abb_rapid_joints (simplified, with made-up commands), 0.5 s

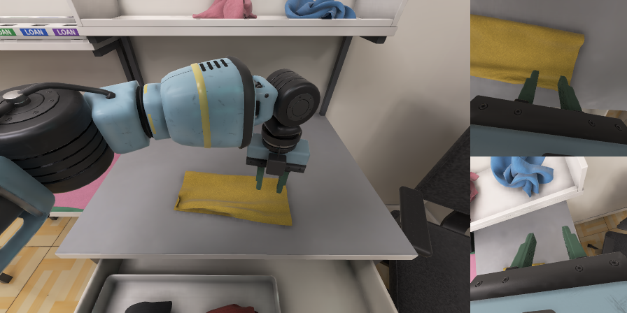R joints 152 35 -69 75 75 -99 42, 652 -260 529, 65 -1 -76, -7 -100 -5, 47. L joints 133 -3 -93 72 98 -91 64, 525 -77 182, -2 3 -100, -19 -98 -2, 35. Torso joints 257. Base. Head 0 42. Camera 242 0 523, 74 0 -67, 0 -100 0
T_ROB_R: MoveAbsJ [152.1,35.1,-69.3,75.5,75.0,-98.7,42.1], v10, fine, tool0;
T_ROB_R: g_MoveTo 46.6;
T_ROB_L: MoveAbsJ [133.3,-2.9,-93.2,71.9,98.5,-90.6,63.6], v10, fine, tool0;
T_ROB_L: g_MoveTo 34.7;
Set_torso [257.1];
Set_base [0.0,0.0,0.0];
Set_head [0.1,42.0];

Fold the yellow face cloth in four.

T_ROB_R: MoveAbsJ [155.7,24.9,-69.9,59.9,70.8,-94.6,32.2], v150, fine, tool0;
T_ROB_R: g_MoveTo 50.1;
T_ROB_L: MoveAbsJ [131.1,-10.7,-94.9,62.6,96.5,-90.4,68.0], v100, fine, tool0;
Set_base [-0.1,0.0,0.0];
